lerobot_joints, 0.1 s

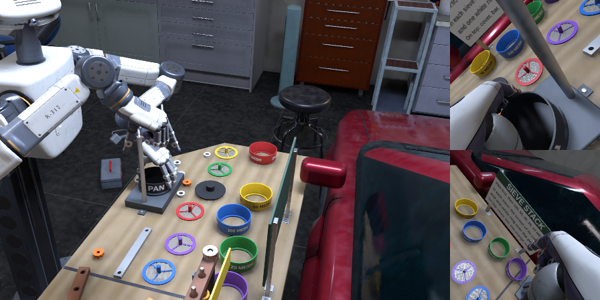R joints 112 69 -76 112 91 -87 33, 491 -297 373, 0 0 -100, 98 21 0, 72, tips 15 -12 123, 15 106 124, 6 44 74, -10 40 66, -21 39 60. L joints 73 29 -95 131 37 -86 86, 396 8 58, -5 -1 -100, -95 31 5, 96, tips 15 15 122, 21 -105 124, 4 -101 125, -13 -95 122, -28 -96 107. Torso joints 683. Base. Camera 766 -1144 917, -10 84 -53, 99 14 3
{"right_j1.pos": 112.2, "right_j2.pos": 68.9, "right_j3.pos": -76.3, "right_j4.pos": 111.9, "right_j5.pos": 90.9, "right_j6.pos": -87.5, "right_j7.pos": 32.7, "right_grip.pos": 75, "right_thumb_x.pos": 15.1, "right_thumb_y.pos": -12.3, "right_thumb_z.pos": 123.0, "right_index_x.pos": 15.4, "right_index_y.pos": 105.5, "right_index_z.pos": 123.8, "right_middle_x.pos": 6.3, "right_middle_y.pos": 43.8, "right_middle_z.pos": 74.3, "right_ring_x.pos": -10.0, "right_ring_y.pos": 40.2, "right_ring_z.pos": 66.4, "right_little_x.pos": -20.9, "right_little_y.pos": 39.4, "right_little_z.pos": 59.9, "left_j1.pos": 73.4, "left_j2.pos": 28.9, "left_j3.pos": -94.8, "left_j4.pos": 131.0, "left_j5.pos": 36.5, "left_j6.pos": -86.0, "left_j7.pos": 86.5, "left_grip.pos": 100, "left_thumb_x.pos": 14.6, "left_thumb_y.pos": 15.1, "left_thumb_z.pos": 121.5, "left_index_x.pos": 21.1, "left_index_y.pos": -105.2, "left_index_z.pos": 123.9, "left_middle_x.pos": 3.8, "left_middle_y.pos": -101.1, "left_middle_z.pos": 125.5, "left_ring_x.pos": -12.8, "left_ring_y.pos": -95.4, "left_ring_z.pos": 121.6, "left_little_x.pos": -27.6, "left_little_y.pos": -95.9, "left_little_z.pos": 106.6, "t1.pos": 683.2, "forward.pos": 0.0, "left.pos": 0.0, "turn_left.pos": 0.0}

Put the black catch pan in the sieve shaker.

{"right_j1.pos": 111.3, "right_j2.pos": 69.6, "right_j3.pos": -76.5, "right_j4.pos": 112.7, "right_j5.pos": 90.4, "right_j6.pos": -86.6, "right_j7.pos": 32.7, "right_grip.pos": 59, "right_thumb_x.pos": 15.1, "right_thumb_y.pos": -1.3, "right_thumb_z.pos": 124.0, "right_index_x.pos": 15.4, "right_index_y.pos": 94.5, "right_index_z.pos": 124.8, "right_middle_x.pos": 6.5, "right_middle_y.pos": 43.7, "right_middle_z.pos": 74.9, "right_ring_x.pos": -10.2, "right_ring_y.pos": 40.2, "right_ring_z.pos": 67.1, "right_little_x.pos": -21.1, "right_little_y.pos": 39.2, "right_little_z.pos": 60.2, "left_j1.pos": 73.6, "left_j2.pos": 28.6, "left_j3.pos": -94.6, "left_j4.pos": 131.0, "left_j5.pos": 37.1, "left_j6.pos": -86.3, "left_j7.pos": 86.4, "left_grip.pos": 91, "left_thumb_x.pos": 13.6, "left_thumb_y.pos": 12.1, "left_thumb_z.pos": 122.0, "left_index_x.pos": 21.1, "left_index_y.pos": -100.2, "left_index_z.pos": 124.9, "left_middle_x.pos": 3.8, "left_middle_y.pos": -98.6, "left_middle_z.pos": 125.5, "left_ring_x.pos": -12.8, "left_ring_y.pos": -93.9, "left_ring_z.pos": 121.6, "left_little_x.pos": -28.3, "left_little_y.pos": -96.1, "left_little_z.pos": 106.2, "t1.pos": 683.0, "forward.pos": 0.0, "left.pos": 0.0, "turn_left.pos": 0.0}
